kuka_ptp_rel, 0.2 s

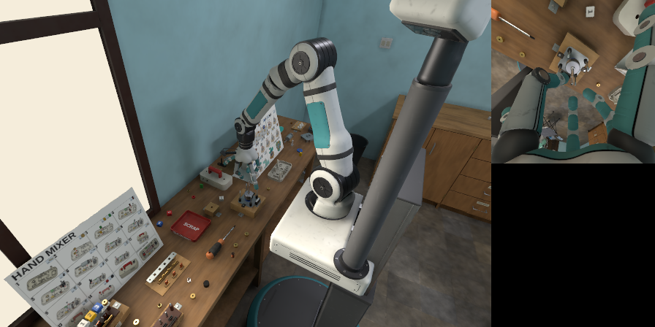R joints 18 18 126 -1 38 94, 446 -129 203, -4 0 -100, -35 -94 2, 35, tips 0 -25 146, 113 -36 129, 15 21 146, -15 21 147, -112 -37 129. Torso joints 742. Base. Camera -15 674 958, 40 -69 -60, -86 -51 2

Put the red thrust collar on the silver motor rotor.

PTP_REL {A1 -2.00, A2 1.87, A3 -2.91, A4 0.07, A5 0.64, A6 -6.33}
GRIP(32.8)
SET_thumb({thumb_x 0.0, thumb_y 4.1, thumb_z 0.8})
SET_index({index_x 1.0, index_y -1.0, index_z -1.0})
SET_middle({middle_x -2.8, middle_y -3.8, middle_z 0.8})
SET_ring({ring_x 3.0, ring_y -3.4, ring_z 0.9})
